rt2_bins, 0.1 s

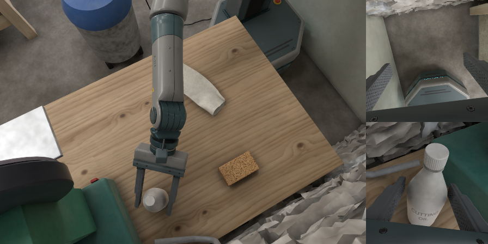R 634 -924 86, 62 -54 -57, -66 -75 0, 76. L 674 -5 161, 0 0 -100, 0 -100 0, 128. Camera 649 -828 765, -26 12 -96, 47 88 -2

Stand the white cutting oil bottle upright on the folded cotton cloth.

0 128 128 125 128 128 128 103 128 128 128 128 128 128 0
